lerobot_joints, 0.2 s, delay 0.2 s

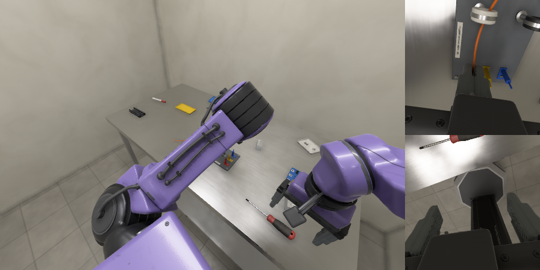R joints 153 7 57 108 129 76 -135, 358 23 268, 0 0 -100, 0 -100 0, 94. L joints 125 -12 -36 100 75 -55 51, 505 389 72, 10 -6 -99, 99 13 9, 4. Torso joints 731. Base. Camera 103 64 654, 48 57 -67, 77 -64 0
{"right_j1.pos": 152.8, "right_j2.pos": 7.0, "right_j3.pos": 56.5, "right_j4.pos": 108.3, "right_j5.pos": 129.4, "right_j6.pos": 76.0, "right_j7.pos": -135.3, "right_grip.pos": 100, "left_j1.pos": 125.4, "left_j2.pos": -12.1, "left_j3.pos": -35.9, "left_j4.pos": 100.2, "left_j5.pos": 75.3, "left_j6.pos": -54.6, "left_j7.pos": 50.7, "left_grip.pos": 4, "t1.pos": 731.1, "forward.pos": 0.0, "left.pos": 0.0, "turn_left.pos": 0.0}

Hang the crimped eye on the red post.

{"right_j1.pos": 152.8, "right_j2.pos": 7.0, "right_j3.pos": 56.5, "right_j4.pos": 108.4, "right_j5.pos": 129.4, "right_j6.pos": 75.9, "right_j7.pos": -135.3, "right_grip.pos": 100, "left_j1.pos": 126.0, "left_j2.pos": -12.3, "left_j3.pos": -34.9, "left_j4.pos": 100.7, "left_j5.pos": 74.8, "left_j6.pos": -53.7, "left_j7.pos": 50.9, "left_grip.pos": 0, "t1.pos": 731.4, "forward.pos": 0.0, "left.pos": 0.0, "turn_left.pos": 0.0}
